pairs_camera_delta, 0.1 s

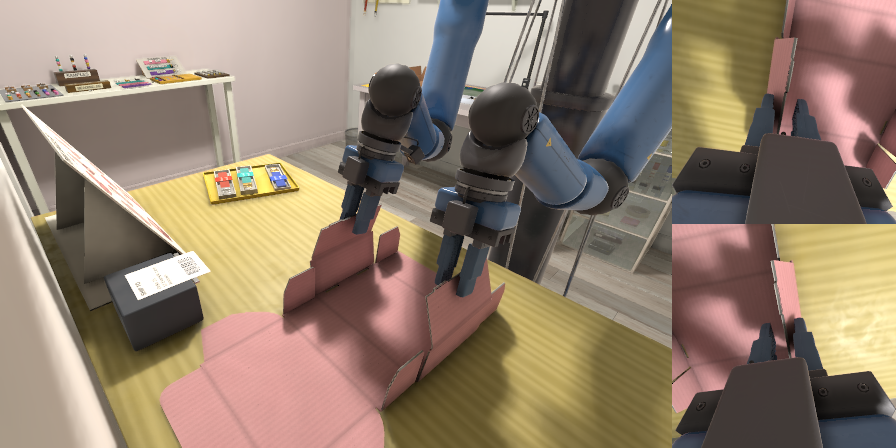R 32 -3 652, -26 88 39, -65 -46 60, 24. L 165 79 521, -16 94 30, -65 -33 68, 24. Base. Camera 467, 2 -86 -51

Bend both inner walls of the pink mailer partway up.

R: position x=+1 y=-1 z=+0 rotation rx=-0.3 ry=+0.1 rz=+0.0 grip=-1 | L: position x=+0 y=-1 z=+0 rotation rx=+0.2 ry=-0.2 rz=+0.2 grip=-1 | base forward=+0 left=+0 turn_left=+0.0
